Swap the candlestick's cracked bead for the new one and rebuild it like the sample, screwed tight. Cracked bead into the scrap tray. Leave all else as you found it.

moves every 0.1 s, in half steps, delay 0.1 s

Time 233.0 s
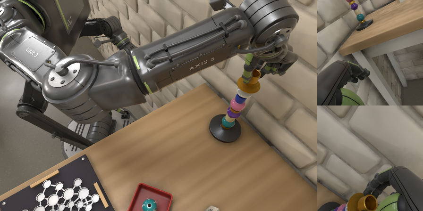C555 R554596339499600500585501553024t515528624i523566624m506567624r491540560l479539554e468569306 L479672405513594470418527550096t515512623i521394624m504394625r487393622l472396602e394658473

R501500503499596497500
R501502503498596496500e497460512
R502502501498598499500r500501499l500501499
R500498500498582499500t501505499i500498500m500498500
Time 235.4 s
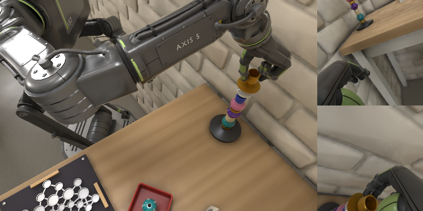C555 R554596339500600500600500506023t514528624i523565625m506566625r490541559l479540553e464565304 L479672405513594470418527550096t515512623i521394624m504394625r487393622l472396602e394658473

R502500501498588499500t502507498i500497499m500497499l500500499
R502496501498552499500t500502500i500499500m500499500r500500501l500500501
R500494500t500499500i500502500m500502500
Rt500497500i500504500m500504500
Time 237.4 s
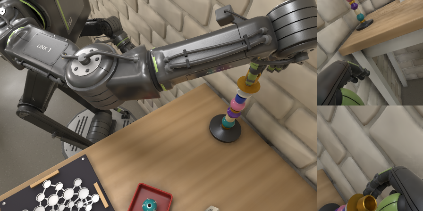C555 R555595339500600501554500584025t516526625i524566625m506566625r490541566l478539560e474570313 L479672405513594470418527550096t515512623i521394624m504394625r487393622l472396602e394658473

R496500502498538499500r500500497l501500497e469498460
R497500501498568499500r500500497l501501497
R497500501498584499500
R498500503498592499500r500500497l500500498
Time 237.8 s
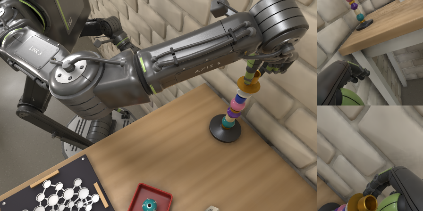C555 R554596339500600500571500571023t514527624i524565625m507566625r490540562l479539556e469569308 L479672405513594470418527551096t515512623i521394624m504394625r487393622l472396602e394658473

R498500503498594499500t502510498r500501497l500500498
R499500502498594499500e487462501
R499500502498596499500
R499502502498600499500r500501498l500501498
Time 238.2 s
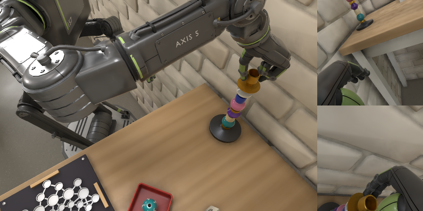C555 R554596339500600500600500510023t514528624i524565625m507566625r490541558l479540553e464563304 L479672405513594470418527550096t515512623i521394624m504394625r487393622l472396602e394658473

R501500503499578497500t501505499i500498499m500497499r500500499l500500499
R499496502500538500500t499500500i500499500m500499500r500500501l500500501
R499494502501488503500t500498500i500502500m500502500
R499496502501440503500t500496500i500504500m500504500r500500501e481510475
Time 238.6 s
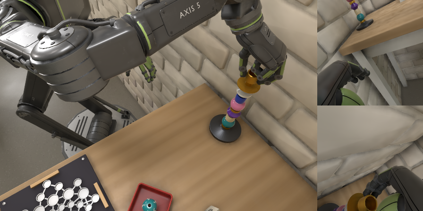C555 R554596339500600500591500460025t514526624i524566625m507567625r490541558l478540553e467558309 L479672405513594470418527550096t515512623i521394624m504394625r487393622l472396602e394658473

R497496501502412501500t501494500i500508500m500507500r500500502l500500502
R494494501502404501500t501494500i500506500r500500503l500499504
R496496502502402501500t501506500i500496500m500495500r500499507l500499506
R499496504503404499500t500507500i500490500m500490500
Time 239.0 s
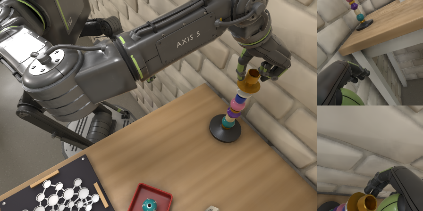C555 R554596339499600499598501522038t515520624i524573625m507573625r490541561l478539556e464563304 L479672405513594470418527550096t515512623i521394624m504394625r487393622l472396602e394658473

R499496504503406499500i500493500m500495500
R498498503501408498500t500505500i500495500
R498498503501416498500t500505499i499500500m500498499
R498500503500448500500t500509498i499498499m499496499r500500498l501500498
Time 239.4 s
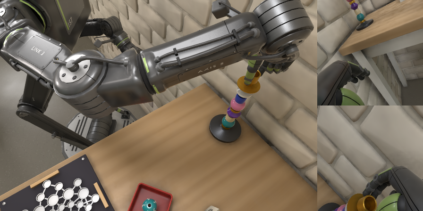C555 R555595339500600500561500579025t515526625i524565626m507567625r490540566l478539560e470569309 L479672405513594470418527550096t515512623i521394624m504394625r487393622l472396602e394658473

R498502503500488500500t500512496i499496498m499494498r500500497
R499502502497530501500l501501497e474496471
R499502502497564501500r500500497
R499500502498582499500r500500497l501500498
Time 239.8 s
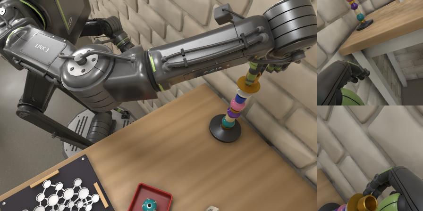C555 R554596339499600500563501578023t515527624i524565625m506565625r491540563l479540557e473569312 L479672405513594470418527551096t515512623i521394624m504394625r487393622l472396602e394658473

R499500502498590499500t501511498l500500498
R499500502498594499500r500500497l500500498e467470478
R499500502499596497500
R499502502499596497500i499496499r499501497l500501498
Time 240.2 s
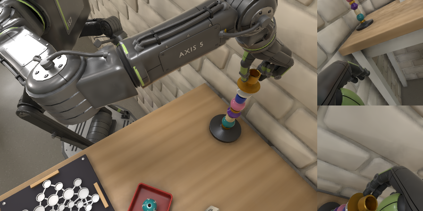C555 R554596339499600500595501530023t514528624i524565625m506565625r491540560l479540555e464565304 L479672405513594470418527550096t515512623i521394624m504394625r487393622l472396602e394658473

R499502502498598499500
R501500503498584499500t501506499i500497500m500497499r500500499l500500499e524466540
R502496501497548501500t500501500i500499500m500499500r501499501l500499501
Rt500498500i500502500m500502500
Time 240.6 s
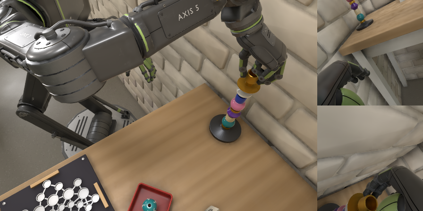C555 R554596339500600500593500464023t514527624i524565625m506566625r490541558l478541553e466558309 L479672405513594470418527550096t515512623i521394624m504394625r487393622l472396602e394658473

R497496501t501497500i500504500m500504500r500500501
R497496501t501494500i500507500m500507500r500500502l501500501
Rt501494500l501499502
Rt500496500i500504500r500500502l501498503
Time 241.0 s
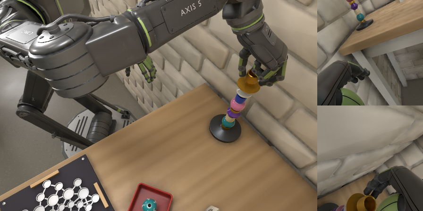C555 R555596338500600500590500457034t515522624i524571625m506571625r491540560l479540554e467557310 L479672405513594470418527551096t515512623i521394624m504394625r487393622l472396602e394658473

Rt500499500r499500502
R498498503500498500500r499500502l500500502
R498498503500466500500r500500502
R498498503502426501500r500500502l500500501
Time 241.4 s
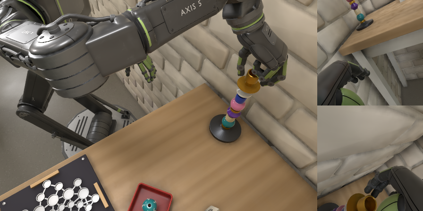C555 R555596339499600500592500461039t515520624i524573625m506573625r490540562l479538557e467557310 L479672405513594470418527550096t515512623i521394624m504394625r487393622l472396602e394658472

R494496501502406501500r500500502l500500502
R496496499502404501500t500503500i500499500m501498500r500501503
R499496502503404499500t500509500i500492500m501492500l500501501e506530494
R501496503503404499500t501505499i500499500m500498499r500500501
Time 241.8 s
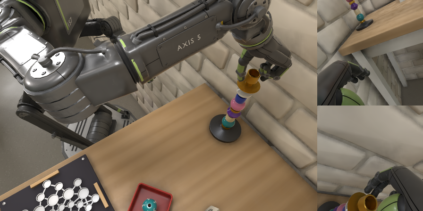C555 R554596339499600500596501527036t515521624i524572625m506572625r490540565l479538559e464564304 L479672405513594470418527551096t515512623i521394624m504394625r487393622l472396602e394658473

R499496504501408498500t500505500i500496500m500495500
R498500503500410500500t500499500i500496500m500495500
R498500503500424500500t499499500i500496500m500496500
R498502503500458500500i500496500m499500500
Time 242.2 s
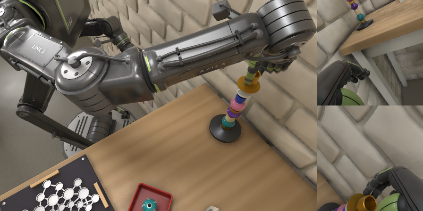C555 R555595339500600500558500581026t515525625i524566625m506566625r490540566l479539559e471569310 L479672405513594470418527550096t515512623i521394624m504394625r487393622l472396602e394658473

R496502502500500500500t500504499i499500500m500499500
R496498499498544499500t501509498i499499499m500497499r500501498l500500499e469496457
R496498499498572499500r500500497l501500497
R496498502498584499500t501507499i500498500
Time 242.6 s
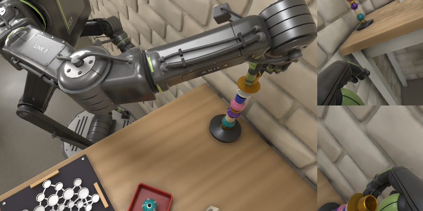C555 R555596339500600499566501575024t515526624i523566625m506565625r490540565l479539559e472569311 L479672405513594470418527551096t515512623i521394624m504394625r487393622l472396602e394658473

R498496503498592499500t501507499i500496499m500495498r500500497l501500497
R499498504499596497500t501507499i500494499m500494498r500500497e474466485
R499498504499596497500t501508499m500493498l500500498
R498498503498596499500t502510498r500500497l500500498
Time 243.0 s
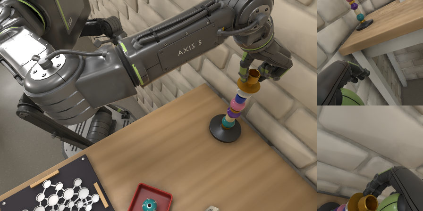C555 R554597339500600500599500516023t514527624i524565625m506565625r491540561l479539555e464564303 L479672405513594470418527550096t515512623i521394624m504394625r487393622l472396602e394658473

R498498503498598499500i499496499e520462538
R499496502497574498500t501504499i499498499m500497499r500500499
R499494502497534498500t500499500i500501500m500500499r500500502l500500501
R499492502500484500500t500497500i500502500m500502500r500500502
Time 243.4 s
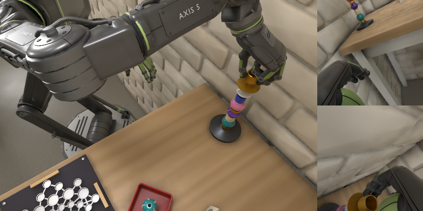C555 R554597339500600500591500459024t514527624i524565625m507566625r491540559l479539553e466557309 L479672405513594470418527550096t515512623i521394624m504394625r487393622l472396602e394658473

R498492503501436503500t500496500i500504500m500504500
R496496502499410502500t501494500i500507500m500508500r500500502l500500502e481528468
R497496501500404500500m500508500r500500503
R499496502502404501500t501506500i500496500m500495500r499500505l500500505
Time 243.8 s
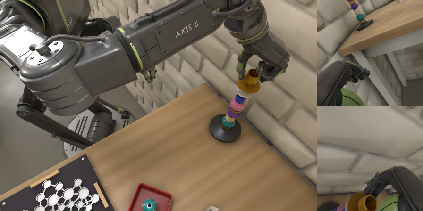C555 R554596339499600500600501497033t514522624i524570625m507570625r491540561l479539555e464561305 L479672405513594470418527551096t515512623i521394624m504394625r487393622l472396602e394658473

R501498503502404501500t501506500i500490500m500489500
R499500504500406500500t501506500i500494500m500492500
R498498503500408500500t500502500i500496500m500495500
R496498502503418499500t500505499i499500500m500499499
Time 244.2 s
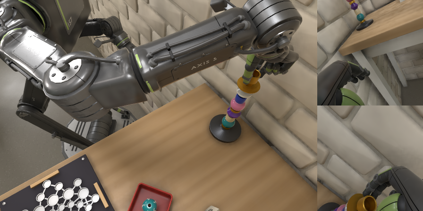C555 R555596339500600499572501569025t516525625i524565625m507565626r490540566l478539560e468568307 L479672405513594470418527550096t515512623i521394624m504394625r487393622l472396602e394658473

R496502502503452499500t500509498i499498499m500497498r500501498l501500498
R496502502498492499500t500513497i499496499m499496498r500500497e504496505
R496502502497534501500t500512497l501500497e470494466
R497502501497566501500m500496499r500500497
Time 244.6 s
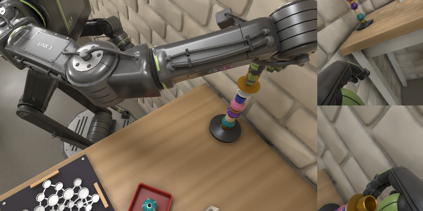C555 R555596339500600500553500585024t515526624i523565625m506565625r490540564l479539558e474569314 L479672405513594470418527551096t515512623i521394624m504394625r487393622l472396602e394658473

R499502502498582499500r500500497l501500497
R499500502498588499500t502510498m500495498r500500497
R499500502498592499500
R501502503497596498500r500501497l500500498e482460498
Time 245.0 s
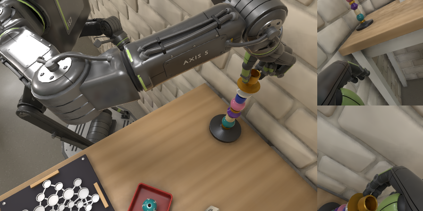C555 R554596339499600500592501539023t514527624i524565625m506566625r490540561l479539555e465566304 L479672405513594470418527550096t515512623i521394624m504394625r487393622l472396602e394658473

R499502502497596498500
R499502502499598497500
R499500502499584497500t501506499i500497499m500497499
R499496502498546499500t500501500i500499500m500499500r500500501l500500501
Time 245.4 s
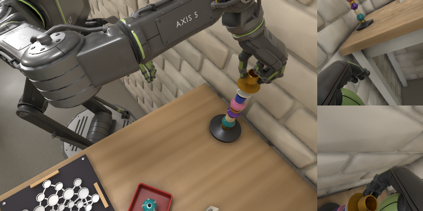C555 R554596339500600501595500469023t514527624i524565625m506565625r490540558l479539553e465558307 L479672405513594470418527550096t515512623i521394624m504394625r487393622l472396602e394658473

R499496502497514501500t500498500i500502500m500501500
Rt501496500i500504500m500504500
Rt501493500i500509500m500507500r500500501l501500501
Ri500507500r500500503l500500502
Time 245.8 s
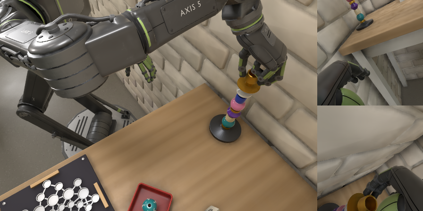C555 R554596339500600500591500458028t514525624i524567625m506567625r490540559l478539554e466557310 L479672405513594470418527551096t515512623i521394624m504394625r487393622l472396602e394658473

Rt500497500m500504500r500500504l500500504
Rr500500504
R498496503500482500500e493498493
R498496503500442500500t501500500r500500502l500500502
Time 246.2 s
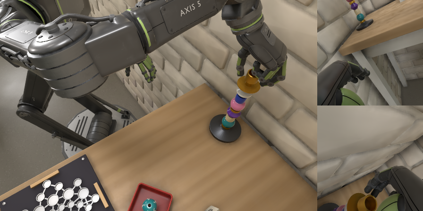C555 R554596339500600500591500458039t514519624i524574625m506574625r490540563l478539558e466557310 L479672405513594470418527550096t515512623i521394624m504394625r487393622l472396602e394658473

R497494501502414501500r500500502
R497496501502404501500
R499496502502404501500t500510500i500490500m500491500l501500500
R499498502500404500500t500503500i500498500m500499500
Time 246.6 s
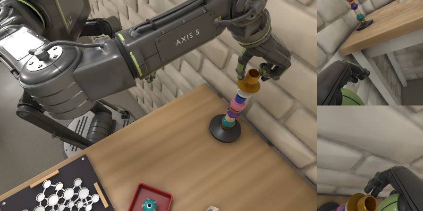C555 R554596339499600500598501520039t515520624i524574625m506573625r490540566l478539560e463562304 L479672405513594470418527551096t515512623i521394624m504394625r487393622l472396602e394658473

R498498503500404500500t500505500i500495500m500495500e530524523
R498498503502408501500t500504500i500494500m500495500
R498498503503416499500t500504500i500495500m500495500
R498502503501446498500t500499500i500496500m500495500
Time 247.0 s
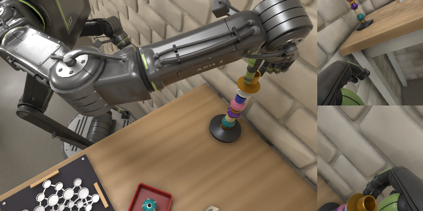C555 R555595339499600500563500578025t515526625i524566626m506566625r490540566l479539559e470567309 L479672405513594470418527550096t515512623i521394624m504394625r487393622l472396602e394658473

R498502503498482499500t500504499i499498499m500499499
R497502501497526501500t500510498i499497499m500499499r500500497l500500498
R498500499497562501500t500514497i499497499m500498499
R497500501498580499500i499496499m500497499r500500497l501500497e451484448
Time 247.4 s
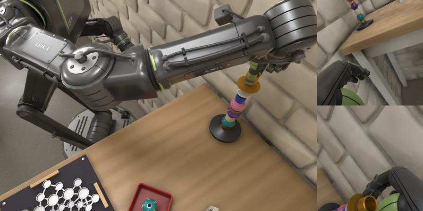C555 R555596339500600500556500583024t515525624i524564625m506565625r490540565l479539559e473569312 L479672405513594470418527550096t515512623i521394624m504394625r487393622l472396602e394658473

R498500503499586497500t501512497i499494498m500495498r500500497
R498500503499590497500t502511497i499493498m500494498l501500498
R501500503499594497500r500500497l500500498
R501500503500596500500e497458515
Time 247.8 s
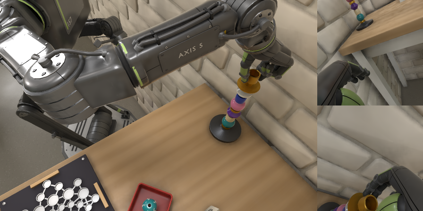C555 R554596339500600499597500525023t514527624i524565625m506565625r491540561l480539555e464564304 L479672405513594470418527550096t515512623i521394624m504394625r487393622l472396602e394658473

R499500502500598500500r499500497l500500498
R499498502499590497500t501508498i499496499m500497499r500500498
R499496502499554497500t500502500i500499500m500499500r500500501l500500501
R499494502500510500500t500499500i500501500m500501500
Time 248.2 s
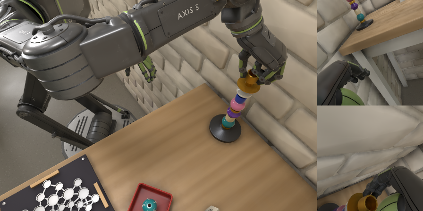C555 R554597339501600500592499461023t514527624i524564625m506565625r490540558l479539553e465556309 L479672405513594470418527550096t515512623i521394624m504394625r487393622l472396602e394658473

R499494502501458503500t501497500i500504500m500503500
R498494503501418503500t501495500i500507500m500506500e479524467
R496496502502404501500t500493500i500508500m500508500r500500502l500500502
R496494502503404499500t500505500i500495500m500495500r500500506l500500505
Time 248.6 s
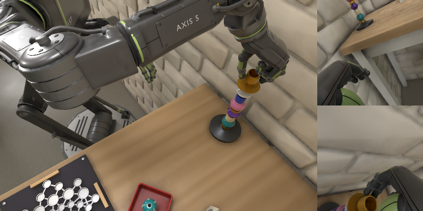C555 R554596339499600500599501488030t515523624i524568625m506569625r491540560l479539555e464558306 L479672405513594470418527550096t515512623i521394624m504394625r487393622l472396602e394658473

R499496502503406499500t500506500i500495500m500495500
R499496504500408500500i500495500m500495500
R499498504500410500500t500505500m500495500
R498498503502412501500t500503499i500498499m500498499
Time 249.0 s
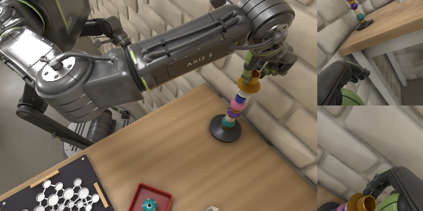C555 R554595339500600499579501562026t515525625i524566626m506567625r491540566l479539560e466566305 L479672405513594470418527550096t515512623i521394624m504394625r487393622l472396602e394658473

R498500503503432499500t500508498i499496499m500497499r499501498l500500498
R498502503501466498500t501512497i499494499m500496498r500500497
R496502502498508499500r500500497l501500497
R496502502497550501500t500512497r500500497
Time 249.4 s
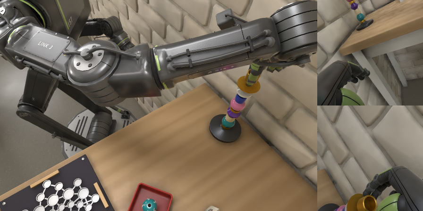C555 R555596339500600501550499587023t516526624i524564625m506564625r490540564l478540558e475569314 L479672405513594470418527551096t515512623i521394624m504394625r487393622l472396602e394658473

R499502502497574501500r500500497l501501498
R499502502498586499500m500496499r500500497l500500498
R498502503498594499500r500500497l500500498
R499502502498598499500e473464487
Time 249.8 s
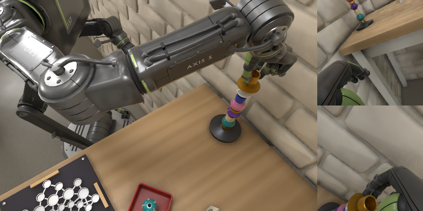C555 R554596339500600500583500555023t514527624i524565625m506565625r490540561l479540555e467568305 L479672405513594470418527550096t515512623i521394624m504394625r487393622l472396602e394658473

R501502503498598499500m500495498r500501497l500501498
R499502502498598496500
R499502502498598496500t502509498
R499500502498568499500t501504500i500498500m500498500r500500501
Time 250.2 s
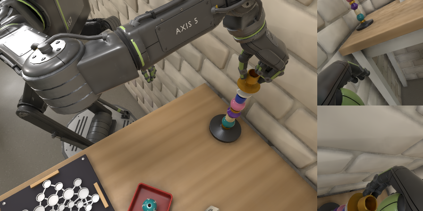C555 R554596339500600500597500478023t514527624i524565625m507565625r490541558l479541553e464561306 L479672405513594470418527550096t515512623i521394624m504394625r487393622l472396602e394658473

R501496503498528499500t500499500i500501500m500501500l500499501
R499496502t500497500i500503500m500503500r500499501
Rt501496500i500505500m500505500
Rt501494500i500508500m500507500r500500502l500500502
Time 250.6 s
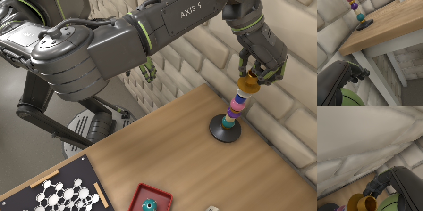C555 R554596339500600500591500458028t513524624i524567626m507568625r491540559l478540554e467558310 L479672405513594470418527551096t515512623i521394624m504394625r487393622l472396602e394658473

Rt501496500r500499503l500500503
Rr499501504l500500503
R498496503500496500500r499501503l500500503
R498496503500464500500r500501503e487504484
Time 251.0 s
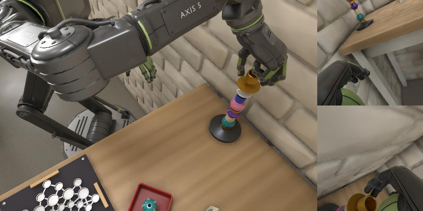C555 R555596339500600500591500458039t514520624i524574626m507574625r490540562l478540557e467558310 L479672405513594470418527550096t515512623i521394624m504394625r487393622l472396602e394658473

R496498502499424502500r500500502
R496496499501406503500r500500502l501500501
R498496499502404501500t500504500i500496500m500497500l501499501
R499496502503404499500t501506500i500494500m500494500r500500501
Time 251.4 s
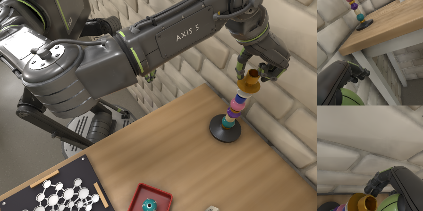C555 R554596339499600499599501512039t515520624i524574626m507574625r490540565l478540559e464562305 L479672405513594470418527551096t515512623i521394624m504394625r487393622l472396602e394658473

R498498503503404499500t500501500i500498500m500499500
R499498504500406500500t500504500i500494500m500495500e535518533
R499498502500410500500t500504500i500494500m500495500
R498498503501428498500
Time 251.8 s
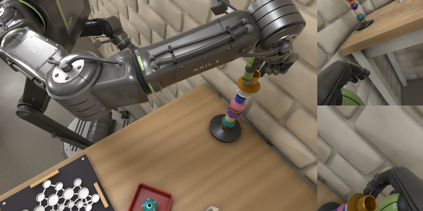C555 R555596339500600500568501573028t515524624i524567626m507568625r490540566l479539559e469568307 L479672405513594470418527550096t515512623i521394624m504394625r487393622l472396602e394658473

R498502503500464500500t500499500i500498500
R497502501500506500500t500505499i499498499
R497500501498546499500t500510498i499496499m500498499r500500497l500501498
R497500501498572499500t501513497i499495498m499496498l501500497e453492444
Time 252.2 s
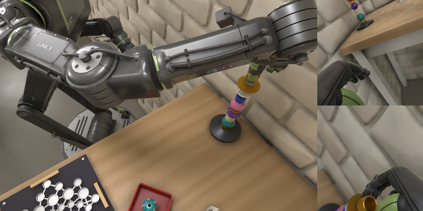C555 R555596339500600500557500582025t515525624i524564625m507565625r490540566l479539559e474569313 L479672405513594470418527550096t515512623i521394624m504394625r487393622l472396602e394658473

R497498501498586499500t502511497i499494498r500500497l501500497
R498498503498592499500t502511497i499493498m500494498r500500497l501500498
R499498504498594499500t502510498i499492498m500494498r500500497l500500498
R499498502499596497500r500500497l500500498e488460504
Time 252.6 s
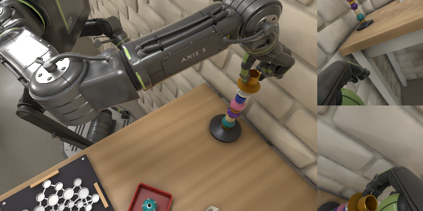C555 R554596339500600499595501532023t514527624i524564625m506565625r490540561l479539556e465566304 L479672405513594470418527550096t515512623i521394624m504394625r487393622l472396602e394658473

R499498502499598497500r500500497l500500498
R498500503499598497500i499494499m500496499
R499496502499570497500t500504499i499497499m500498499r500501500
R499494502500528500500t500499500i500501500m500501500r500500502l500500501
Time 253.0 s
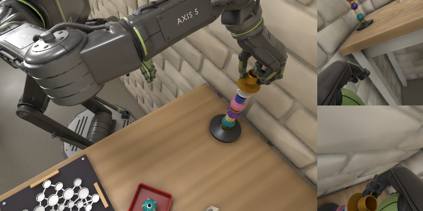C555 R554597339501600500593499464023t514527624i524564625m506565625r490540559l479539553e465558308 L479672405513594470418527550096t515512623i521394624m504394625r487393622l472396602e394658473

R499494502501478503500t500497500i500503500m500503500
R498494503501432503500t500496500i500505500m500505500
R496494502502408501500t501494500i500508500m500507500r500500502l500500502e477526466
R496496502502402501500t501499500i500504500m500503500r500500506l500500504
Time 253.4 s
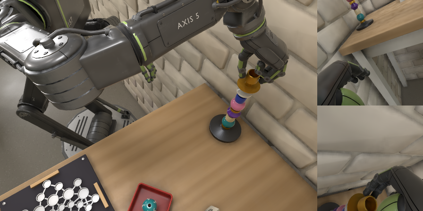C555 R554596339499600499599501489031t514523624i524568625m506569625r490540561l478539555e465560307 L479672405513594470418527550096t515512623i521394624m504394625r487393622l472396602e394658473

R498496503502404501500t501506500i500495500m500496500l500500505
R499498504502404501500t500506500i500495500
R499498504503406499500t500505500i499495500
R499498502503408499500t500501500i499495500m500496500
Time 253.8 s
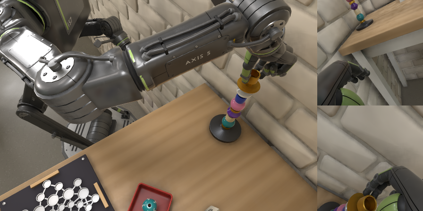C555 R554596339499600499587501550027t515525624i524567625m506567625r490540566l478539559e466566305 L479672405513594470418527550096t515512623i521394624m504394625r487393622l472396602e394658473

R496498502501422498500i500499500m500501500
R497500505500456500500t500505499i500497499m500499500r500500499l501500499
R496502502500496500500t500510498i499496499m500497499r500500497l501500497
R497500501498538499500t500512497i499496498m500496498e474496463
